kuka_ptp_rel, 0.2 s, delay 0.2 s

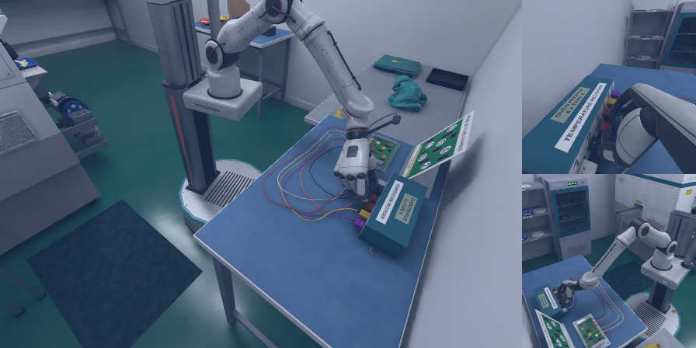R joints 16 48 84 -84 44 147, 783 -334 28, 55 -13 -83, -25 -97 -1, 9, tips 25 45 155, 27 87 157, 9 64 89, -14 61 80, -32 59 72. Torso joints 567. Base. Camera 627 -949 615, -25 67 -70, 92 39 3

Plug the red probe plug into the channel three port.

PTP_REL {A1 -0.14, A2 0.18, A3 0.25, A4 0.73, A5 0.59, A6 -0.82}
GRIP(2.1)
SET_thumb({thumb_x 0.0, thumb_y 1.5, thumb_z 0.1})
